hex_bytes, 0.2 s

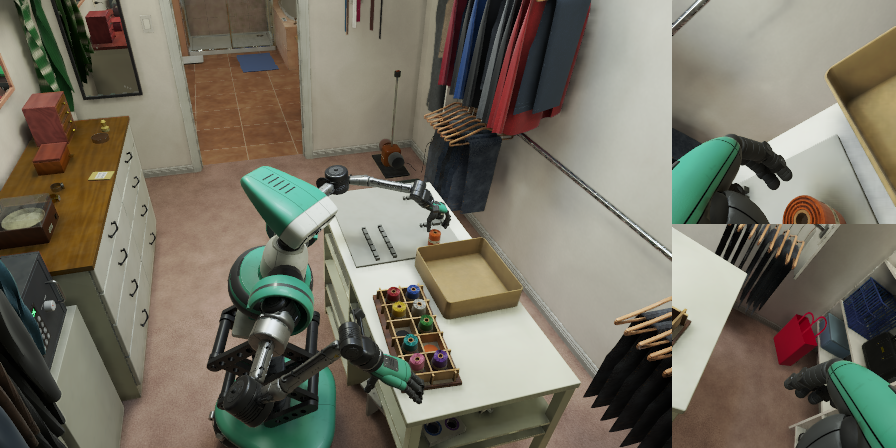R 137 1009 682, 0 100 0, 100 0 -2, 96, tips 15 -12 123, 21 106 124, 4 106 125, -13 107 122, -28 104 102. L 415 1185 1560, 0 100 0, -91 0 -41, 59, tips 15 -9 125, 24 -84 125, 7 -84 125, -10 -41 66, -21 -39 60. Base. Camera 1293, 0 60 80, 100 0 0

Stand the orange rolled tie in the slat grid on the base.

8008008008008008000008008008008008008008008008008008008008008008007FF7F97FE800800800608800800800800800800800800800800800800800800800800800800
